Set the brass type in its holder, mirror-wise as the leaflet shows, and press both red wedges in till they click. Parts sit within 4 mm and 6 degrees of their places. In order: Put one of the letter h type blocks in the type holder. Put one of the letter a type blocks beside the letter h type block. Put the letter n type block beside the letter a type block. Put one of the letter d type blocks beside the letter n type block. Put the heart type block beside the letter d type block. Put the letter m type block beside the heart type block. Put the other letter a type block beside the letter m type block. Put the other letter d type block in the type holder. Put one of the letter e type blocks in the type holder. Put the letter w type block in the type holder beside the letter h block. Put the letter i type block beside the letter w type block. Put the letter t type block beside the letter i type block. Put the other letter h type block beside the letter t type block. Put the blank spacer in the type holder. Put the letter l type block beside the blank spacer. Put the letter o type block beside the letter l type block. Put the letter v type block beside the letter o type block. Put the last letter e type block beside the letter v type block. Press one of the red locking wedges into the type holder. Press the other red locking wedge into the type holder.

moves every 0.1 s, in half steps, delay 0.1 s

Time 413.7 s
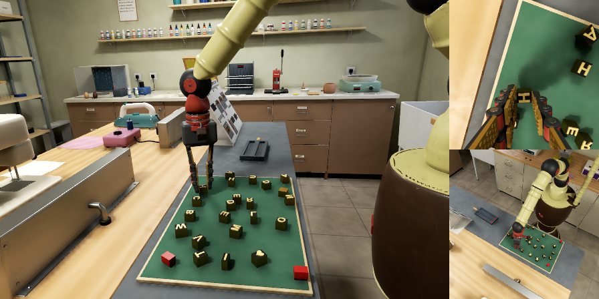C519 R481586438500600500598500522023e557445417

R507452514500502500500
R516462530500504500500
R526472558500508500500
R535476585500510500500
R542484610499514497500
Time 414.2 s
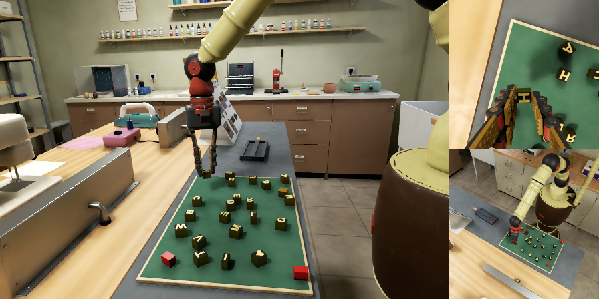C519 R485578446500600500598500518023e562441419

R548490623499516497500
R550494628501516496500
R552496628503516497500
R552496628504516495500
R550494628502514494500
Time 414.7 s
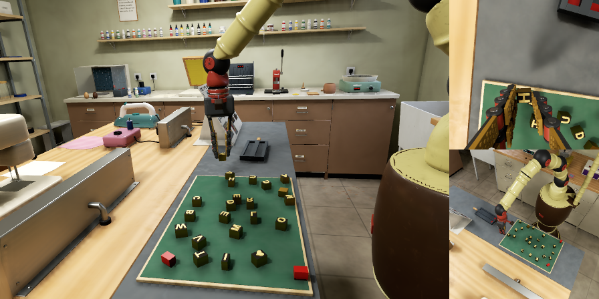C519 R497576478502600499600498504023e567441434

R550496628500514494500
R552496628500514494500
R552498628503514493500
R550496628503514493500
R551498626501512492500
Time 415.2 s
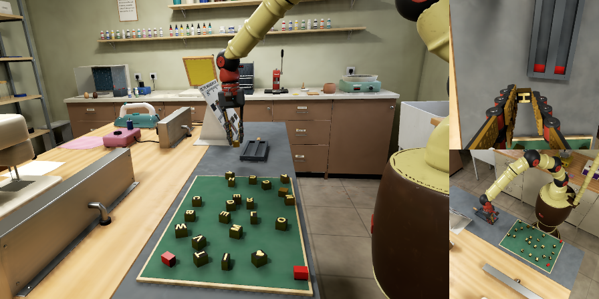C519 R510576511508600499599492491023e571448451

R551500626501512492500
R551506626500510489500
R548510623500510489500
R545512613500508489500
R539512595502508490500
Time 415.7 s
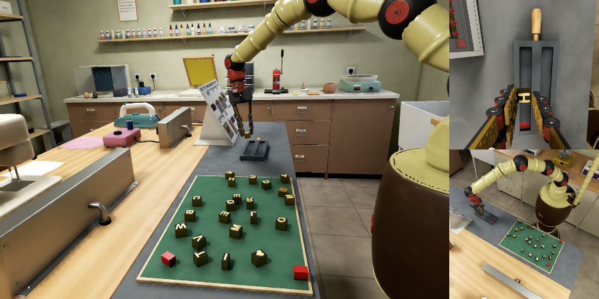C519 R523578544516599495597483482023e573463470

R528510565
R517508537501502496500
R507502514
R501498503
hold
